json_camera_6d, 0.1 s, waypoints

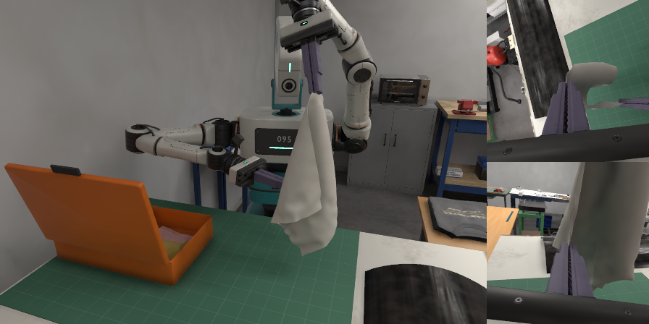R 128 69 983, 82 31 -49, -57 29 -77, 2. L 164 -167 806, 8 98 -17, -83 16 53, 2. Base. Camera 629, -1 -94 -34
{"right": {"position": [0.128, 0.069, 0.983], "rotation": [0.095, -0.907, -0.411, -0.571, 0.288, -0.768], "gripper": 0.002}, "left": {"position": [0.164, -0.167, 0.806], "rotation": [-0.547, -0.099, -0.831, -0.834, 0.159, 0.529], "gripper": 0.002}, "base": [0.000, 0.000, 0.000]}

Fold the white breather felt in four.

{"right": {"position": [0.098, 0.054, 0.982], "rotation": [0.162, -0.894, -0.419, -0.471, 0.303, -0.828], "gripper": 0.000}, "left": {"position": [0.169, -0.163, 0.802], "rotation": [-0.316, -0.142, -0.938, -0.940, 0.181, 0.289], "gripper": 0.004}, "base": [0.000, 0.000, 0.000]}
